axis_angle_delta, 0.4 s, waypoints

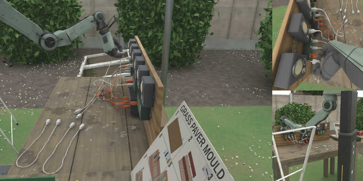R 818 -91 210, 74 -3 -67, -56 -58 -59, 2, tips 21 40 129, 24 69 133, 8 55 75, -14 52 66. Base. Camera -85 -1376 613, 58 72 -38, 79 -62 3

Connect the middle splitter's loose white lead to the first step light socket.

position: 0.2 -0.1 0.1; rotation: 0.47 0.55 0.69 1.1; gripper: 0.0; thumb: 0.3 1.4 -0.6; index: 0.3 -1.5 -0.8; middle: 0.0 0.0 0.0; ring: 0.1 0.0 0.1
base: 0.0 0.0 0.0
